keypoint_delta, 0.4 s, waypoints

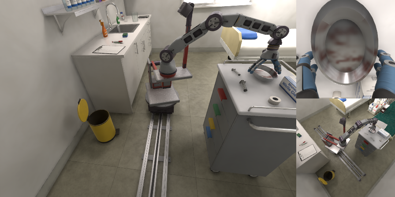R 765 550 855, -4 98 -20, 99 1 -16, 126, tips 19 -83 141, 18 83 141, -18 83 141, -18 -84 141. Base. Camera 1493, -5 65 76, 100 7 0

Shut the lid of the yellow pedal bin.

R500478500t500500500i500500500m500500500r500500500 B500500500
